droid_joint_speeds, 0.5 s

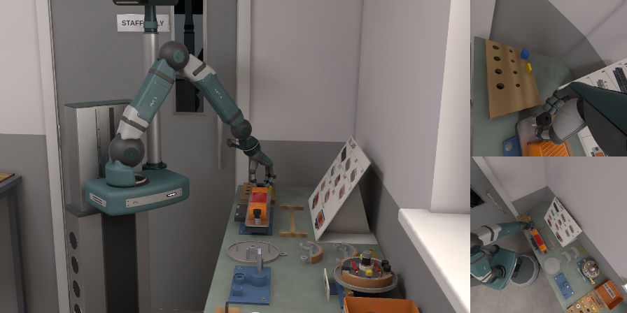R joints -76 23 120 7 -6, 167 490 71, 4 -12 -99, 15 98 -11, 32, tips 15 23 124, 24 71 125, 6 70 125. Torso joints 644. Base. Camera 1561 -792 627, -75 62 -23, 64 77 1

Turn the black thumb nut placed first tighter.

[-0.07, -0.01, 0.01, 0.00, -0.96, 0.67, 0.000, 0.000, 0.000, 0.000, 0.000, 0.000, 0.000, 0.000, 0.000, 0.000, 0.000, 0.000, 0.000]
